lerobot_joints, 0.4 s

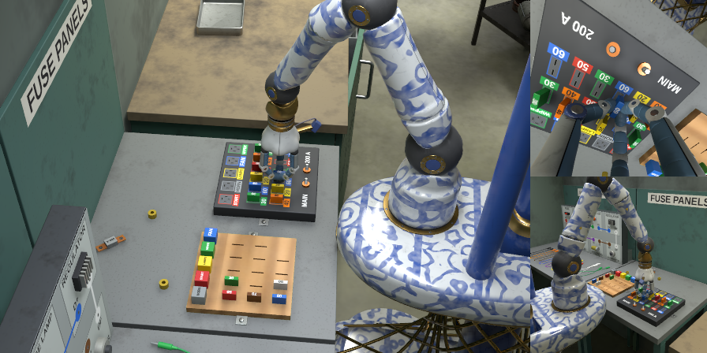R joints 0 22 -19 131 15 28 -128, 386 -100 58, 1 -1 -100, -11 99 -1, 2, tips 0 -12 145, 5 6 145, -5 6 144. Torso joints 518. Base. Camera 181 1155 1212, 14 -72 -68, -98 -20 1
{"j1.pos": -0.4, "j2.pos": 22.5, "j3.pos": -19.3, "j4.pos": 131.0, "j5.pos": 15.2, "j6.pos": 28.1, "j7.pos": -127.6, "grip.pos": 2, "thumb_x.pos": 0.0, "thumb_y.pos": -11.9, "thumb_z.pos": 145.2, "index_x.pos": 4.8, "index_y.pos": 6.2, "index_z.pos": 144.7, "middle_x.pos": -4.5, "middle_y.pos": 6.3, "middle_z.pos": 143.8, "t1.pos": 518.0, "forward.pos": 0.0, "left.pos": 0.0, "turn_left.pos": 0.0}

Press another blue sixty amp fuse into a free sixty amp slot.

{"j1.pos": 0.2, "j2.pos": 23.4, "j3.pos": -18.7, "j4.pos": 131.0, "j5.pos": 15.7, "j6.pos": 27.2, "j7.pos": -128.1, "grip.pos": 32, "thumb_x.pos": 0.0, "thumb_y.pos": 22.1, "thumb_z.pos": 119.2, "index_x.pos": -30.5, "index_y.pos": -17.4, "index_z.pos": 102.4, "middle_x.pos": 29.8, "middle_y.pos": -17.3, "middle_z.pos": 103.4, "t1.pos": 517.8, "forward.pos": 0.0, "left.pos": -0.1, "turn_left.pos": 0.0}
